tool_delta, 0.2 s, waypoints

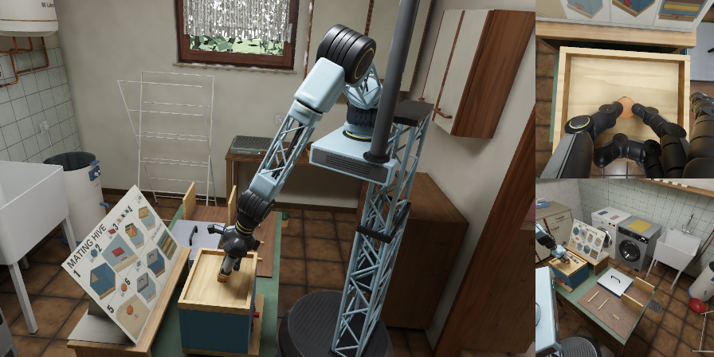R -100 756 847, -34 94 6, 7 -4 100, 13, tips 0 -15 179, 30 109 168, 0 22 180, -30 -25 119. Camera 1012, 2 45 89, 100 -6 0

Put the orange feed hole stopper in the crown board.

R502500507500499501487t500508498i500500500m500488496r500500500
